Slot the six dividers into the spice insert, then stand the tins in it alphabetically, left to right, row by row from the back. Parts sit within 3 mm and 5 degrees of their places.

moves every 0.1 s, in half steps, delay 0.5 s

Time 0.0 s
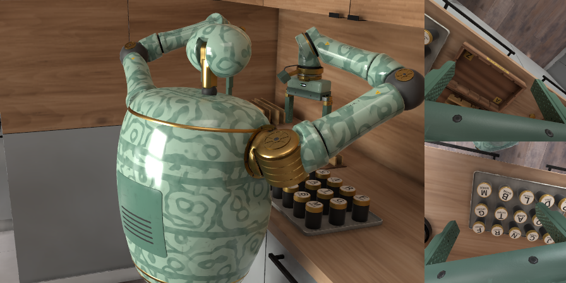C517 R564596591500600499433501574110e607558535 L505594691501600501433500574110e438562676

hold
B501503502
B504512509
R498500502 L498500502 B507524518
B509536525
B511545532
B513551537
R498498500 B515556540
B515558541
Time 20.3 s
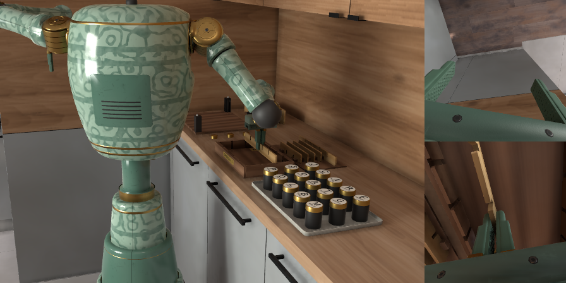C517 R546655723500600501405500470005e544602650 L352594788500600501400500506110e311534728

R500510500e490508503
R500510500
R500510500
R500510500
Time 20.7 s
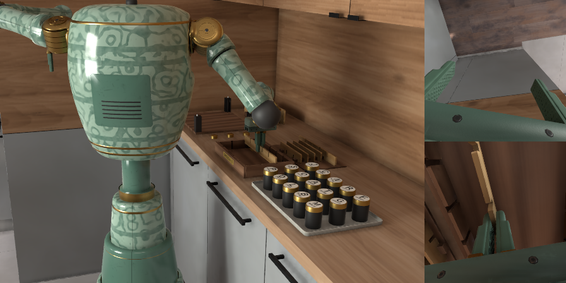C517 R546658723500600500405500470005e544603651 L352594788500600501400500506110e311534728

R500510500
R500510500
hold
hold
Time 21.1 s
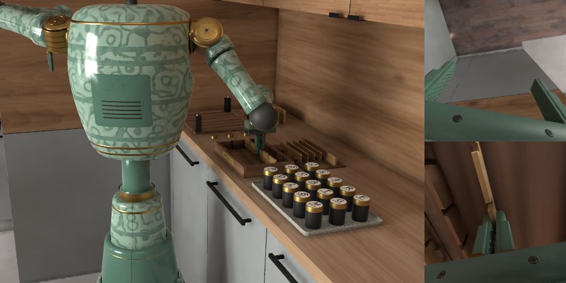C517 R546661723500600500405500470005e542604651 L352594788500600501400500506110e311534728

hold
R500500500
hold
hold
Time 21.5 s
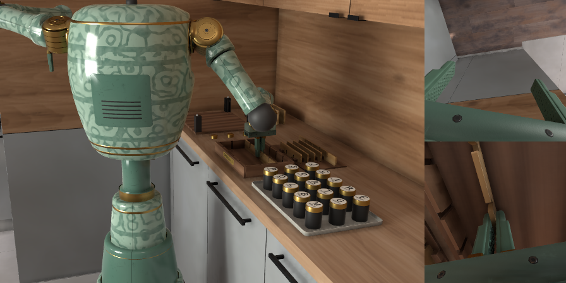C517 R546663723500600500405500470005e541605651 L352594788500600501400500506110e311534728

hold
R500500500500500500513
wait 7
R500494500
R500476500
R504456500
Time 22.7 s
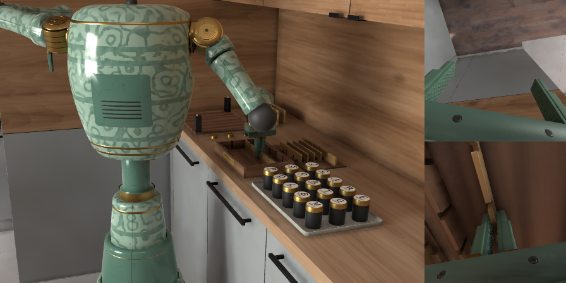C517 R546663723500600500405500470018e541605651 L352594788500600501400500506110e311534728

R518438505
R539432511e547466516
R567442521e546468526
R588460529e543472536
R598478532e533482541
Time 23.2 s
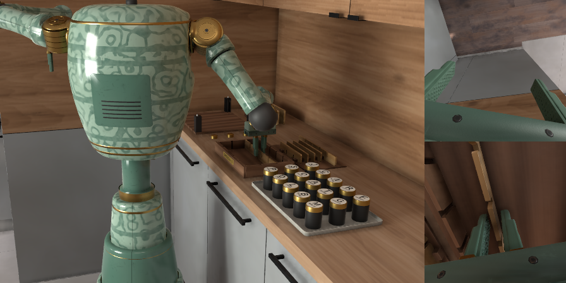C517 R546661723500600500405500470018e542604651 L352594788500600501400500506110e311534728

R602494530e522492546
R602508530e516498551
R600518530e512502557
R598526530e509504563
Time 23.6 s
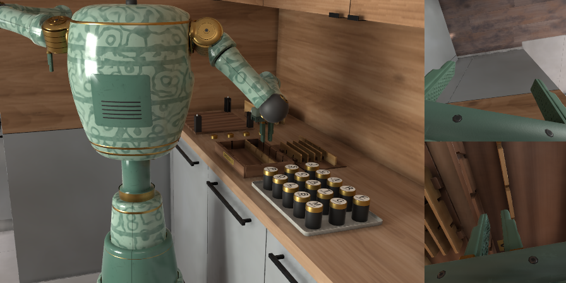C517 R554647726500600500405500470018e551597654 L351594788500600501400500506110e311534728

R592528527e507502567
R571524520
R549518514
R526510506
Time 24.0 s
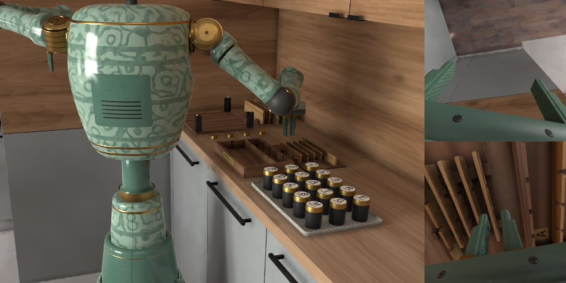C517 R576646734499600500405499469018e557595665 L352593788500600501400500506110e311534728

hold
hold
hold
R514512503
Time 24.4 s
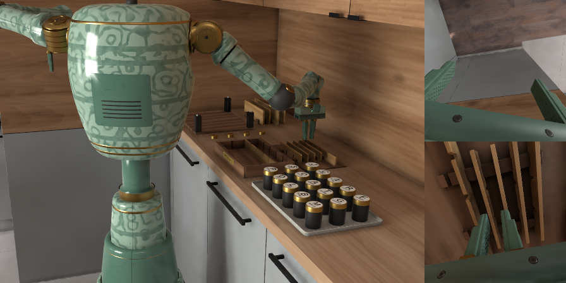C517 R595651741499600500405499469018e559594679 L352593788500600501400500506110e311534728

R528524506
R524532506
R512536503
R502536498
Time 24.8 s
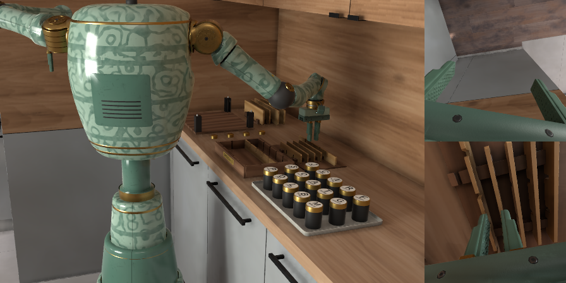C517 R599653741500600500405500469018e559594681 L352594788500600501400500506110e311534728

R500532498
R500520500
hold
hold
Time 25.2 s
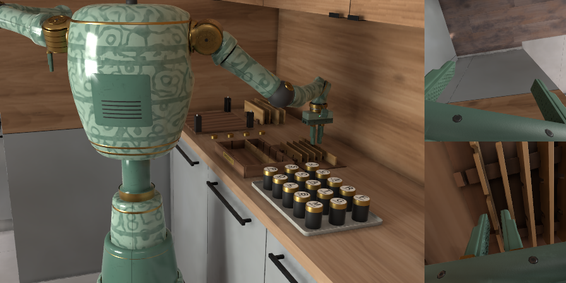C517 R603657743500600500405500469018e559594686 L352594788500600501400500506110e311534728

R500498498500500500482
hold
hold
hold
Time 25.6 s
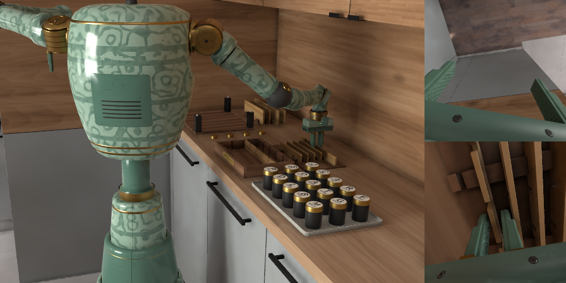C517 R603664743500600500405500469018e557595689 L352594788500600501400500506110e311534728

hold
hold
R500478500
R498454500
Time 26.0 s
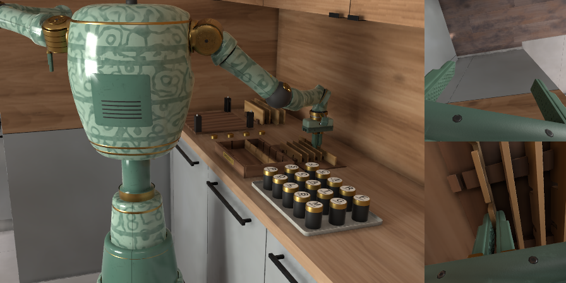C517 R603664743500600500405500469005e557595689 L352594788500600501400500506110e311534728

R494438498
R486434495
R457448489
R425468480e491514439
R406488472e481520434
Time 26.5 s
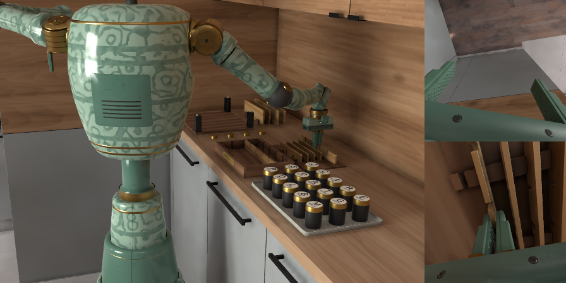C517 R603661743500600500405500469005e558595688 L352594788500600501400500506110e311534728

R398502470e477518436
R398506470502500502500e475516440
R398508470e472516444
R396508468e472512450
